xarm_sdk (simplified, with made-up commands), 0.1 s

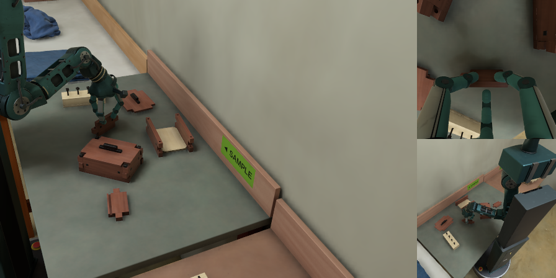R 252 207 62, -1 0 -100, -90 -44 1, 36, tips 0 -26 152, 23 13 152, -23 13 153. Base. Camera 513 -1072 860, 7 82 -56, 100 -4 7
arm.set_servo_cartesian([252.3, 207.2, 61.8, 179.7, 0.2, -63.8])
arm.set_gripper_position(208)
arm.move_thumb(0.0, -26.3, 152.3)
arm.move_index(22.7, 13.1, 152.4)
arm.move_middle(-23.0, 13.3, 152.6)
base.move(0.0, 0.0, 0.0)

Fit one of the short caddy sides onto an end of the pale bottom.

arm.set_servo_cartesian([252.5, 207.3, 52.9, 179.8, 0.2, -63.8])
arm.set_gripper_position(210)
arm.move_thumb(0.0, -26.7, 152.3)
arm.move_index(22.8, 13.6, 152.5)
arm.move_middle(-23.4, 13.3, 152.7)
base.move(0.1, 0.0, 0.0)
